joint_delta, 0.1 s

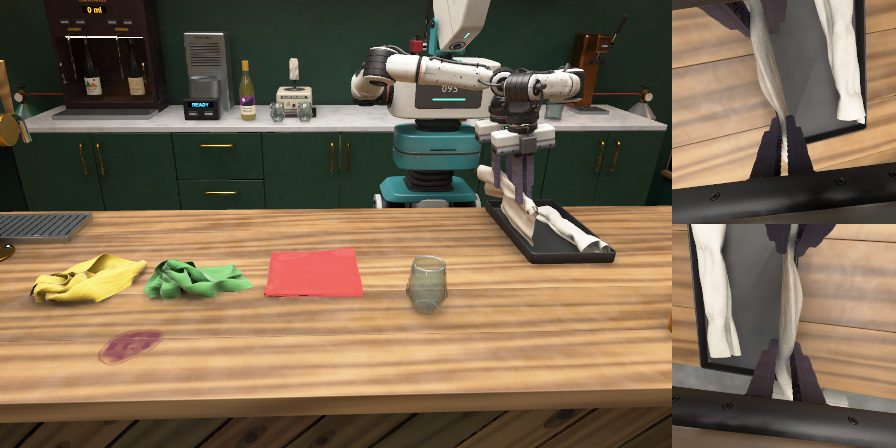R joints 109 2 -101 79 114 -77 76, 445 82 1044, -1 14 -99, -6 -99 -14, 18. L joints 100 5 -93 53 92 -101 -136, 574 84 1049, 1 17 -99, 4 98 17, 8. Torso joints 399. Base. Camera 1650 -411 1463, -91 4 -40, 4 100 1

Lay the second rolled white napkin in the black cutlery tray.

R493463487469490489493495 L487537496540520543504499 T501 B500500500
